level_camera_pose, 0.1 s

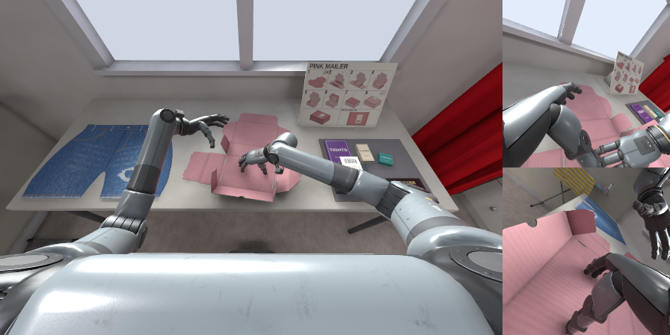R 12 653 391, -2 100 3, -98 -2 20, 90, tips 18 -7 124, 28 96 125, 6 102 124, -17 100 121. L -119 513 479, 82 51 -26, -21 -15 -97, 96, tips 17 37 106, 32 -129 106, 6 -131 107, -21 -131 104. Base. Camera 670, 0 85 53, 100 0 0
R503663348498600503402498520090t500500500i500500500m500500500r500500500 L470628370582551474479485403096t500500500i500500500m500500500r500500500 B500500500

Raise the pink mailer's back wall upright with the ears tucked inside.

R504667347499600502402499520075t499508502i500498501m500499501 L477632375591533475481480404096r500501500
